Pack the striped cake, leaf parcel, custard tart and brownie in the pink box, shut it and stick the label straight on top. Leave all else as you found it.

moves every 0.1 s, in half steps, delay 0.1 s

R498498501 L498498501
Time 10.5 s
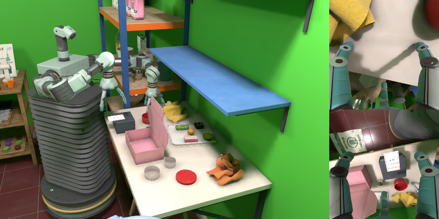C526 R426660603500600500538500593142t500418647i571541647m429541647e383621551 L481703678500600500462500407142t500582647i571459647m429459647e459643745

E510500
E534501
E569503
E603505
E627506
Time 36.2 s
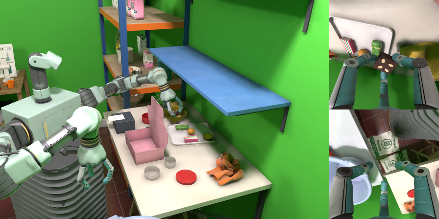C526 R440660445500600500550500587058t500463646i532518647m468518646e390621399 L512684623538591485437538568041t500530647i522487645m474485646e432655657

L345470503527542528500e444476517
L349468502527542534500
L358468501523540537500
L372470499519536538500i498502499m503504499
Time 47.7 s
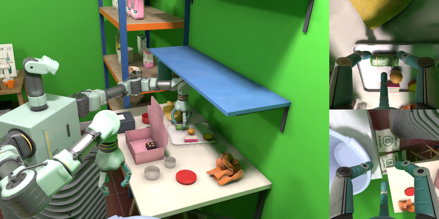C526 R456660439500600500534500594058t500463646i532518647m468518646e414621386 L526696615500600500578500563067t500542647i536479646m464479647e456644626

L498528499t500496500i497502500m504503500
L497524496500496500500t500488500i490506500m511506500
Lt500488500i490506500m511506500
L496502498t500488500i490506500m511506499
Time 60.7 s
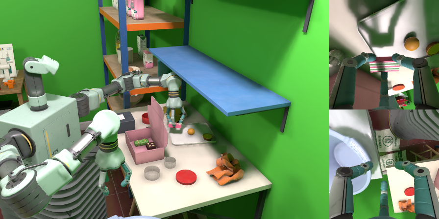C526 R456660439500600500534500594058t500463646i532518647m468518646e414620386 L513688601507597475597499525044t500529646i526485646m473485647e445642634

L362470571480572473500
L361460557487576470500e361492543
L362456542493580467500e366496530
L368454518499584463500e380500520
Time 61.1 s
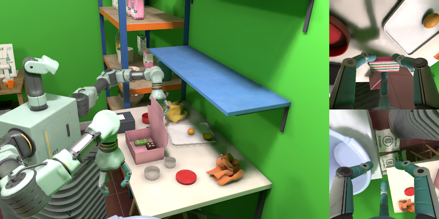C526 R456660439500600500534500594058t500463646i532518647m468518646e414620386 L490683613508592461597485484044t500529646i526485646m473485646e419640646

L375454496506588460500e390498511
L391458466511588458500
L406464443515588460500i497502499m505503498
L427470416516588461500
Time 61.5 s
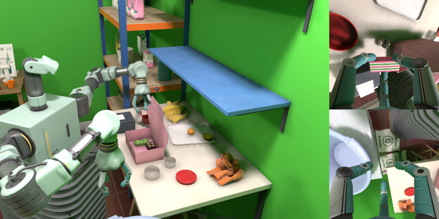C526 R456660439500600500534500594058t500463646i532518647m468518646e414621386 L469676612510591460571465439044t500529646i526485646m473485646e398640649

L445476395520588463500e502506501
L467484376522586464500i497500499
L488490362524584468500
L513498353525582470500
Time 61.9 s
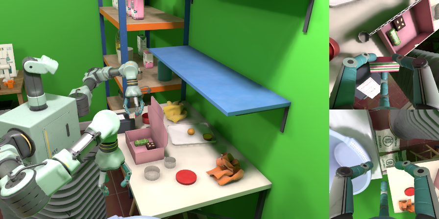C526 R456660439500600500534500594058t500463646i532518647m468518646e414620386 L461672594511593466523464409044t500529646i526486645m473484646e395640649

L530502351526578473500
L546506350525574475500
L555510355523568478500
L560514362521562482500i498499500
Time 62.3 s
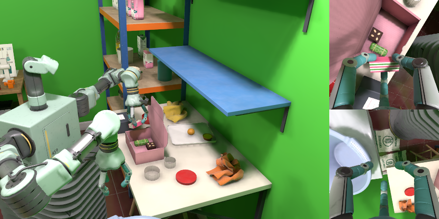C526 R456660439500600500534500594058t500463646i532518647m468518646e414620386 L466673570513596476474479406044t500529646i525486645m473484646e423638645

L560516376520556484500
L554518395518546487500e637500401
L544520419515536490500i497500499e599500417
L529518445508522493500
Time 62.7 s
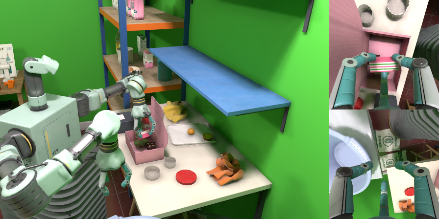C526 R456660439500600500534500594058t500463646i532518647m468518646e414620386 L476677549514597483444494417044t500529646i526486646m473484646e455640628

L517514468505514496500m504504498
hold
Li498499500
L498498499i498501500m505503499
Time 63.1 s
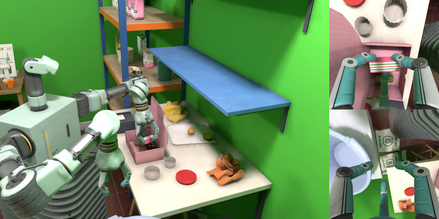C526 R456660439500600500534500594058t500463646i532518647m468518646e414620386 L480680544515598485437498422044t500529646i525486645m473485646e462640620

hold
hold
L498510499
L498526499503502499500
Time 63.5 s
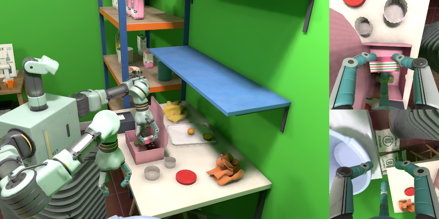C526 R456660439500600500534500594058t500463646i532518647m468518646e414620386 L480680544515598485437498422043t500529646i525486646m473485646e463640620

L499554502504504500500
L499572502506504501500i498500499
L499580502506504501500
L497572501506504501500
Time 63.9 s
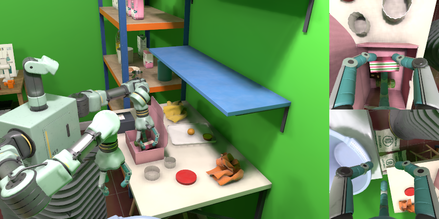C526 R456660439500600500534500594058t500463646i532518647m468518646e414620386 L480689544515598487436499423043t500529646i525486645m473485646e462643620

L497552501
L497534501m504502499
Lt500499500i499500500m501501500
L496504498501500498500t500501500i501500500m499500500
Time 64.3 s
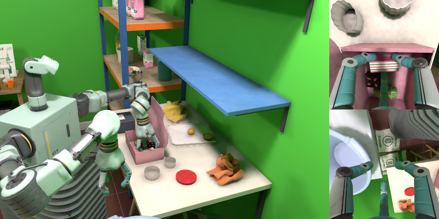C526 R456660439500600500534500594058t500463646i532518647m468518646e414620386 L480699544514598489435501424044t500529646i525486645m473484646e462647620

Lt500503500i502499500m498499500
Lt500504500i503498500m497499500
Lt500504500i504497500m497498500
Lt500506500i505496501m496498500
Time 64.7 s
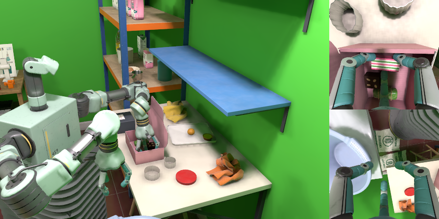C526 R456660439500600500534500594058t500463646i532518647m468518646e414620386 L480699544515598489435501424050t500533646i528485645m470483647e463648620

Lm497498500
Li503497501
hold
hold
Lt500501500
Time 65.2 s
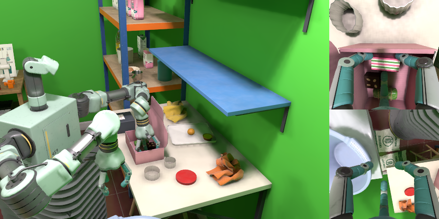C526 R456660439500600500534500594058t500463646i532518647m468518646e414620386 L480699544515598489435501424061t500539646i533481647m466481647e463648620

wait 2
L497494501
L497488501
L498474499
L498458499
L496438500
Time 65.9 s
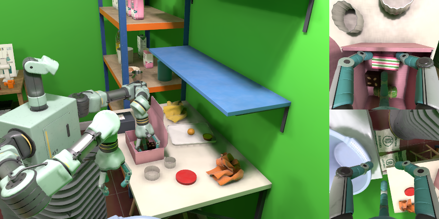C526 R456660439500600500534500594058t500463646i532518647m468518646e414620386 L480697544515598489435501424061t500539646i533481647m466481647e463647620

L488420505501500503500
L473406513502498505500
L455400521502498510500
L430404537503496515500
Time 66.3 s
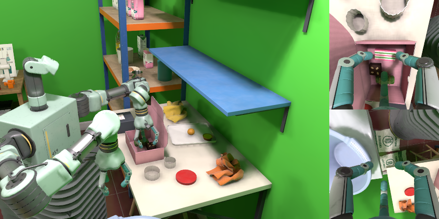C526 R456660439500600500534500594058t500463646i532518647m468518646e414620386 L478684546513599489435500424061t500539646i533481647m466481647e463642620

L413414556503494520500
L406432581504488522500
L412450605505482525500
L428468625507476522500
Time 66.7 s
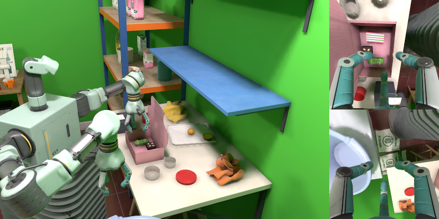C526 R456660439500600500534500594058t500463646i532518647m468518646e414620386 L466671554504599491438496422061t500539646i533481647m466481647e457635625

L448482640507470520500
L468496648507466513500
L484508653507462508500
L493518653508460502500
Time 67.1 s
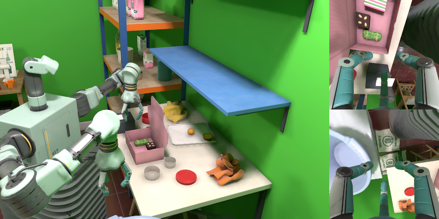C526 R456660439500600500534500594058t500463646i532518647m468518646e414620386 L456667580494600494454492412061t500539646i533481647m466481647e436637639

L497524653510460498500e355508538
L501524646510462494500e363490526
L502524635511466492500e382484516
L501520612509472491500e412490507
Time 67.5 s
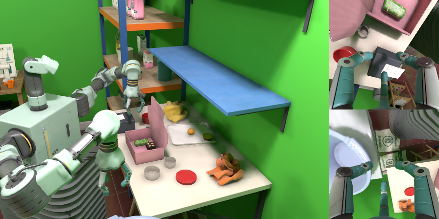C526 R456660439500600500534500594058t500463646i532518647m468518646e414620386 L456672605496600496475495403061t500539646i533481647m466481647e411640648

L500518589508478493500
L500512559505484496500
L501506537504490497500
hold
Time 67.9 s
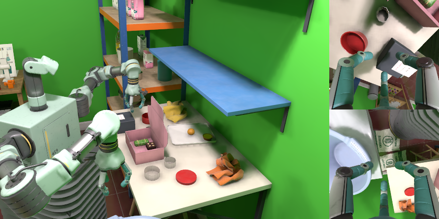C526 R456660439500600500534500594058t500463646i532518647m468518646e414621386 L456675619499600499487499401061t500539646i533481647m466481647e397639649

L497498505
L497498501
hold
hold
B499501499
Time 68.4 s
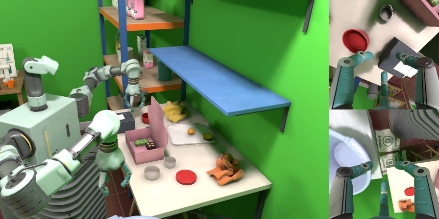C526 R456660439500600500534500594058t500463646i532518647m468518646e414620386 L456675621500600500489500401061t500539646i533481647m466481647e396639649

B495508489
B488520471
B481532453
B477538446
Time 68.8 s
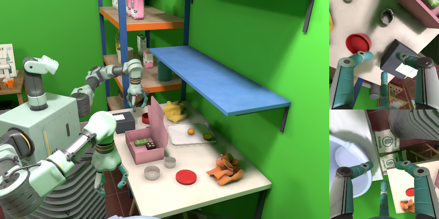C526 R451660439500600501539499592058t500463646i532518647m468518646e410620388 L461675621500600501484501401061t500539646i533481647m466481647e399639651

B479535450
B485525465
B494511484
hold
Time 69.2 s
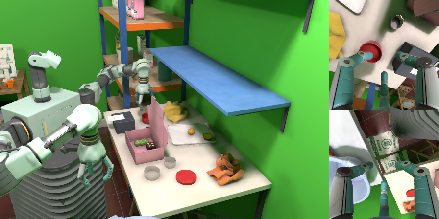C526 R439659447500600499550501587058t500463646i532518647m468518646e390620399 L471676626500600499472499404061t500539646i533481647m466481647e416639661

hold
hold
hold
hold
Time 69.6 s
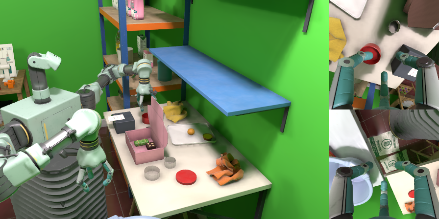C526 R440660443500600501550500587058t500463646i532518647m468518646e389621399 L471675623500600501472501404061t500539646i533481647m466481647e417639661

hold
hold
hold
hold
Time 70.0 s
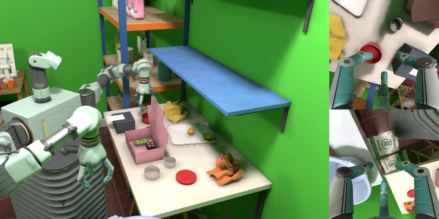C526 R440660445500600500550500587058t500463646i532518647m468518646e390620399 L471675624500600500472500404061t500539646i533481647m466481647e416639662

hold
hold
L502498501501500498500t500502500i502499500m499499500
L509498499500502494500t500506500i506497500m495497500
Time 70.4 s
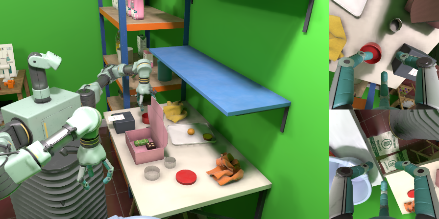C526 R440660445500600500550500587058t500463646i532518647m468518646e390620399 L471675624500600500472500404061t500539646i533481647m466481647e416639661

L527498494498506487500
L547502492499508478500
L575506489498512468500
Re502502501 L600512485499516460500e534532492
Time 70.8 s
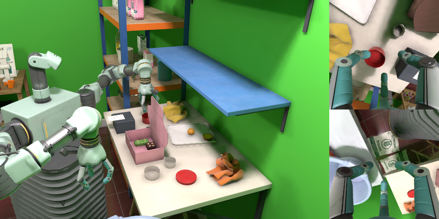C526 R440660445500600500550500587058t500463646i532518647m468518646e390620399 L477676623508600499469502405072t500544646i538478647m462478647e417640661

L620518477500520456500e546536488
L631524468502520456500
L637530457504520463500
L639534450504520470500
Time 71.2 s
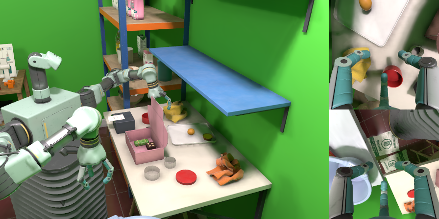C526 R440660445500600500550500587058t500463646i532518647m468518646e390621399 L498679619531595497460510409072t500544646i538478647m462478647e424645660

L637536443506520481500
L635536436508518490500
L635530429510518501500
L635526425511516512500
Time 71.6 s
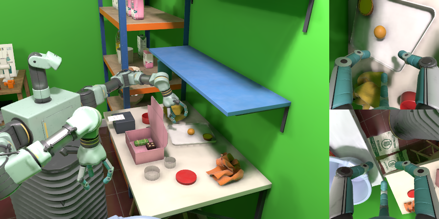C526 R440660445500600500550500587058t500463646i532518647m468518646e390621399 L519685611540591496453517414072t500544646i538478647m462478647e440644654

L633516424512516521500e655472383
L628510425511514529500e651466363
L615502433513512532500
L597502442511508531500
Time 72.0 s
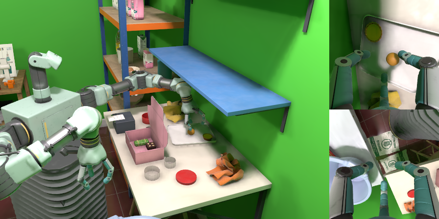C526 R440660445500600500550500587058t500463646i532518647m468518646e390620399 L545690597527596499442516420072t500544646i538478647m462478647e465639637

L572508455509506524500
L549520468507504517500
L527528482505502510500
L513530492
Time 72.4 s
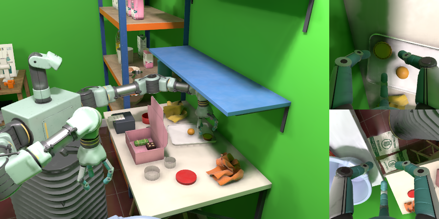C526 R440660444500600500550500587058t500463646i532518647m468518646e390621399 L557692589513599503437511423072t500544646i538478647m462478647e482635613

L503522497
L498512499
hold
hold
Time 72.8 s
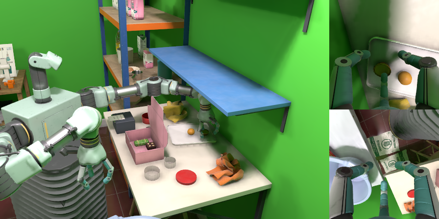C526 R440660445500600500550500587058t500463646i532518647m468518646e390620399 L559696589512599504436511424072t500544646i538478647m462478647e484637608

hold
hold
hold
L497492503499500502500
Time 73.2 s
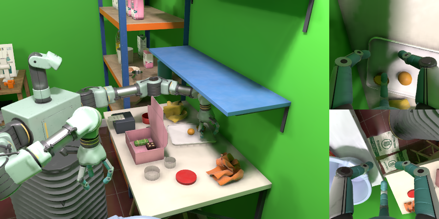C526 R440660445500600500550500587058t500463646i532518647m468518646e390621399 L559696589512599504436511424072t500544646i538478647m462478647e484637609

L494486511t500496500i496502500m504502500
L492476531498500506500t500497500m504502499
L485470552496500507500t500495500i494504499m507503499
L480472578494500511500t500499500i499501500m501501500
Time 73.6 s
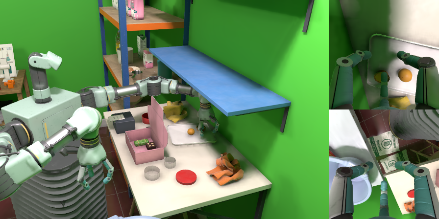C526 R440660445500600500550500587058t500463646i532518647m468518646e390621399 L558694591510599504436509424066t500542646i535480647m465480646e484636609

L477480594494500513500t500496499i495503499m505503499
L477492594496500513500t500500501i501499500m498499500
L480502580497500509500t500500501
L483504556500502506500m497498501
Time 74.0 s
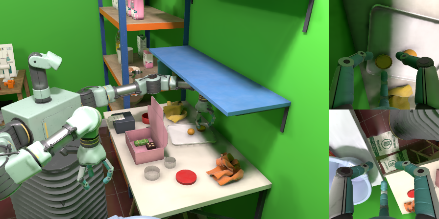C526 R440660445500600500550500587058t500463646i532518647m468518646e390621399 L555692607503600500436502423061t500539647i533481646m467481646e483635611

L489504534501500504500
L492500516
hold
hold
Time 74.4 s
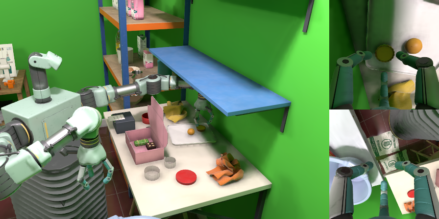C526 R440660445500600500550500587058t500463646i532518647m468518646e390621399 L554693613500600500436500423064t500540647i534480646m465480647e483635611

hold
hold
hold
L495496496
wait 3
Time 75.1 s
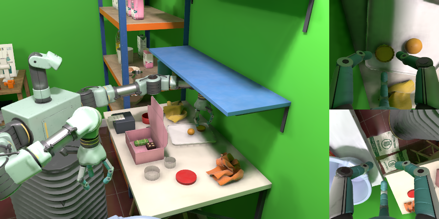C526 R440660445500600500550500587058t500463646i532518647m468518646e390621399 L554693613500600500436500423064t500540647i534480646m465480647e483635611

L496498494
L497502491
L497514489
L497522489500502500500
L496522492
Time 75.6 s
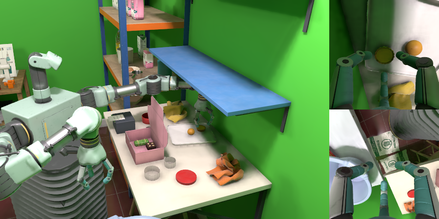C526 R440660445500600500550500587058t500463646i532518647m468518646e390621399 L554695611500600500436500423064t500540647i534480646m465480647e483636611

L495514496
hold
R496498499
hold
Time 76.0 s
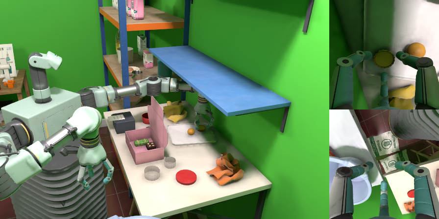C526 R440660445500600500550500587058t500463646i532518647m468518646e390621399 L554698611500600500435500424064t500540647i534480646m465480647e483638611

hold
L496502499
L496508499
L496516499
L496518499t500495500i497502501m504502500
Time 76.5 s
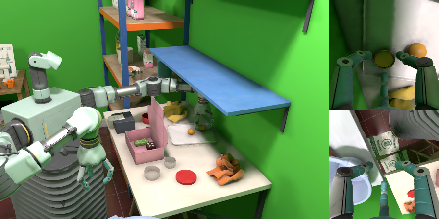C526 R440660445500600500550500587058t500463646i532518647m468518646e390621399 L554699611500600500435500424064t500540647i534480646m465480647e483638611

L496514499t500487500i490506501m510506500
L496508499t500488500m510506500
Lt500494500i495503500m506503500
Lt500497498i496502498m504502498
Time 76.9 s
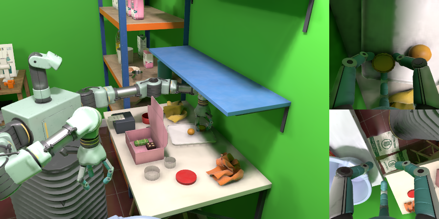C526 R440660445500600500550500587058t500463646i532518647m468518646e390621399 L554702611500600500435500424050t500531648i529483648m471483647e483640611

Lt500496497i494503497m506503497
Lt500496498
Lm505503498
L494496498
hold
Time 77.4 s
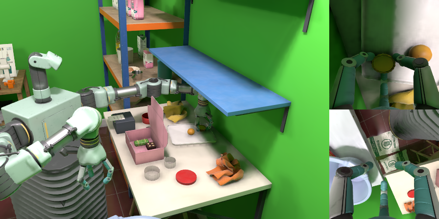C526 R440660445500600500550500587058t500463646i532518647m468518646e390621399 L554702611500600500435500424048t500530646i528484646m472483646e483640611

hold
L496492499
L496486499501498498500
L494472500
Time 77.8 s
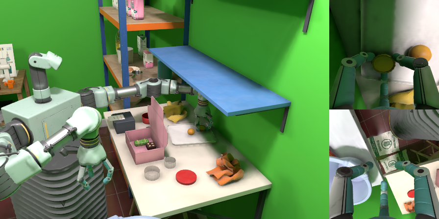C526 R440660445500600500550500587058t500463646i532518647m468518646e390621399 L554702611500600500435500424048t500530646i528484646m472484646e483640611

L491460501499498497500
L482448503495496496500
L473444506490492492500
L453448509484484486500
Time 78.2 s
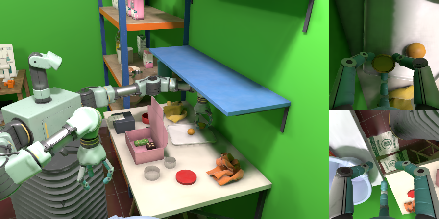C526 R440660445500600500550500587058t500463646i532518647m468518646e390621399 L554697611501600499436500423047t500530646i528484646m472484646e482637614

L431456517475476479500
L406466523468466477500
L385470527462458475500
L368474530461452478500
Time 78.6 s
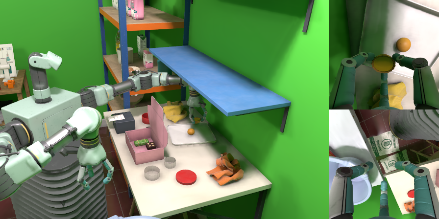C526 R440660445500600500550500587058t500463646i532518647m468518646e390621399 L544689613512599488446496416047t500530646i528484646m472484646e468637634

L353478529461448483500
L346478531466444493500
L344480532473442504500e346538562
L344476532482440515500e370532541
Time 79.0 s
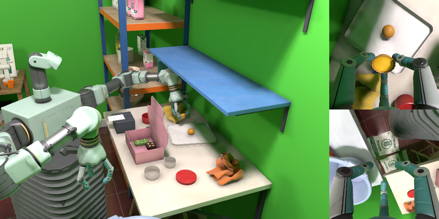C526 R440660445500600500550500587058t500463646i532518647m468518646e390621399 L522686619529592473472482406047t500530646i528484646m472484646e438645655

L346476533492440525500e387522528
L348474533499438534500e410500518
L351470535506436540500e422482514
L358470535511436542500
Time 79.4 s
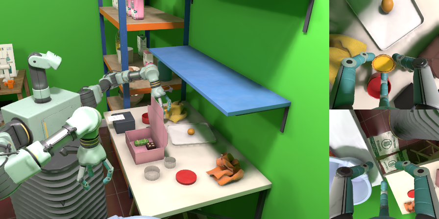C526 R440660445500600500550500587058t500463646i532518647m468518646e390621399 L495682625528593477509474404047t500530646i528484646m472484646e416649661

L365468533515438543500
L383472528516446539500
L404476523516456533500
L432480515515468524500e484460499
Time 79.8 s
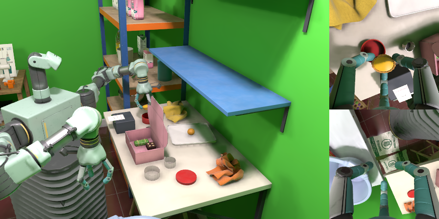C526 R440660445500600500550500587058t500463646i532518647m468518646e390621399 L472678631512599492548487413047t500530646i528484646m472484646e404642663

L456486511511478516500e492474499
L475490504e498486499
L489496503e500494500
Le504498499
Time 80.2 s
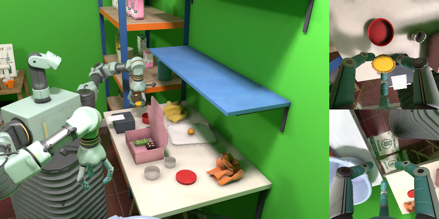C526 R440660445500600500550500587058t500463646i532518647m468518646e390621399 L463675634501600500562499421047t500530646i528484646m472484646e401637663

L498498499499500502500
hold
L498496499
hold
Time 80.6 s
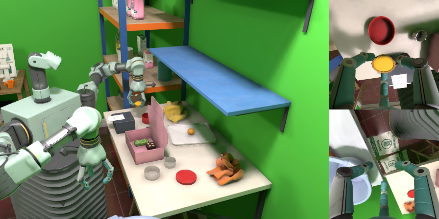C526 R440660445500600500550500587058t500463646i532518647m468518646e390621399 L462675634500600500562500422047t500530646i528484646m472484646e401636663

B503495507
B511483522
Lm505501499 B520470541
B526462551
